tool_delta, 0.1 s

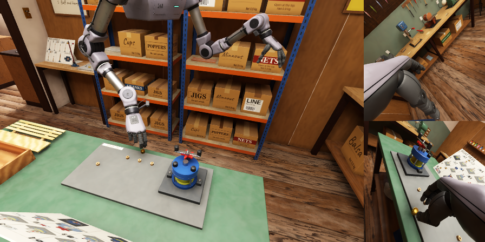R -164 544 642, 4 100 -8, 41 -8 -91, 28, tips 15 26 124, 22 68 125, 5 68 125, -11 40 66, -27 37 59. L 495 258 1014, 0 100 0, -83 0 55, 96, tips 15 12 123, 26 -105 124, 5 -106 125, -16 -106 122, -40 -102 103. Base. Camera 612, 2 55 84, 100 -4 0

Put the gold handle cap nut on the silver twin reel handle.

R500499510500500501501t500500500i500500500m500500500r500500500l500500500 L500500500 B500500500
